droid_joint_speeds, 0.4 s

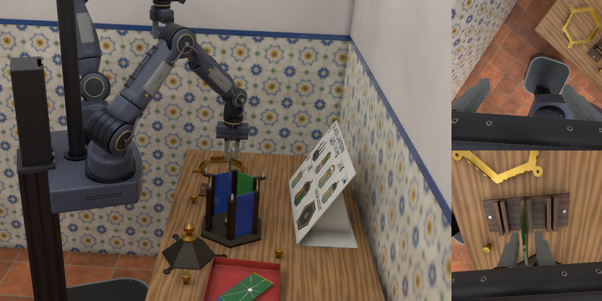R joints -35 53 -25 90 1 46 -52, 498 -60 149, 0 0 -100, 93 -36 0, 23. L joints -7 -5 -10 87 -21 96 7, 341 350 471, 0 0 -100, 22 -98 0, 110. Torso joints 577. Camera -126 -1804 1040, 30 86 -43, 95 -31 4

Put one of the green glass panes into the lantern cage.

[0.02, 0.03, 0.01, -0.01, 0.00, -0.02, 0.00, 1.00, 0.00, 0.00, 0.00, 0.00, 0.00, 0.00, 0.00, 0.00, 0.000]
